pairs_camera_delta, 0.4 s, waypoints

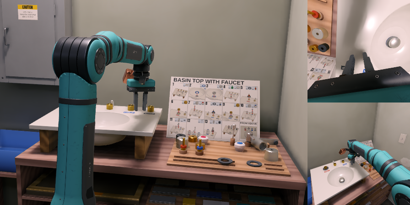R -58 23 1518, -5 98 21, -95 2 -31, 25. Base. Camera 1328, 3 -98 -21

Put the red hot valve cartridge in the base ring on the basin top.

position x=+141 y=+42 z=-83 rotation rx=-0.8 ry=+18.4 rz=+3.5 | base forward=+0 left=+0 turn_left=+0.0
